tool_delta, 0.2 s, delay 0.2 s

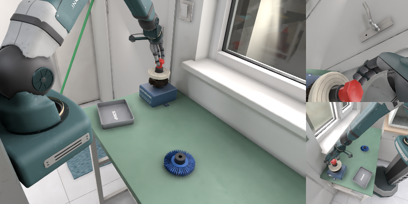R 41 417 997, 21 98 -5, 19 0 98, 54, tips 12 12 124, 22 81 125, 4 81 126. Camera 625, 2 55 84, 100 -3 0

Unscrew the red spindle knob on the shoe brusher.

R498500500511525532509t502495500i500505500m500504499
